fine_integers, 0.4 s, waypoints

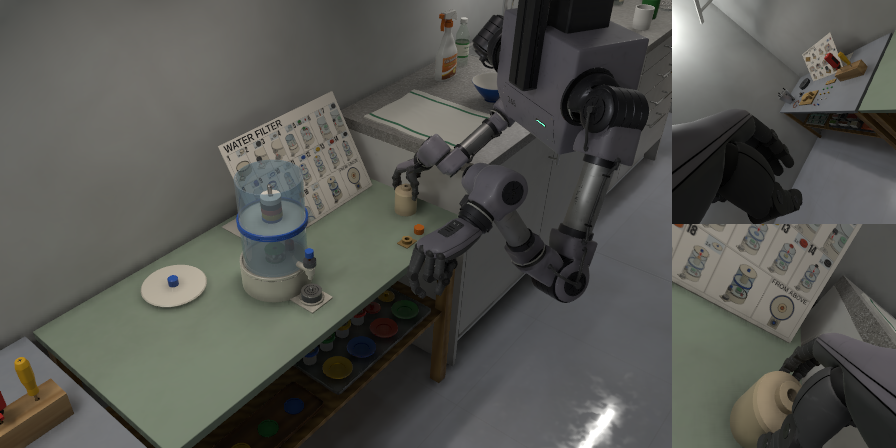R 154 -485 74, 0 0 -100, 25 -97 0, 66, tips 15 7 124, 24 88 126, 5 88 125, -11 40 65, -27 37 59. L 495 360 437, 25 26 -93, -97 -1 -26, 24, tips 15 -27 124, 22 -67 126, 5 -66 125, -11 -40 66, -27 -38 59. Base. Camera 945 1213 1245, -25 -78 -57, -95 33 -3
15366,-48499,7388,-31143,-3968,0,6559,1516,708,12438,2419,8759,12574,500,8775,12549,-1133,4021,6537,-2703,3746,5875,49459,36031,43702,-20024,19185,-27,2442,1505,-2694,12448,2221,-6661,12578,500,-6612,12518,-1133,-4032,6589,-2708,-3779,5938,0,0,0

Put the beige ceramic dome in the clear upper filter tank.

15362,-48511,7671,-31140,-3962,-5,4927,1744,3518,12042,2313,7294,12463,500,7137,12224,-1137,4025,6071,-2706,3741,5459,49459,36026,43706,-20024,19186,-26,2451,1506,-2704,12448,2226,-6666,12576,500,-6618,12515,-1144,-4051,6551,-2735,-3772,5947,14,8,-2
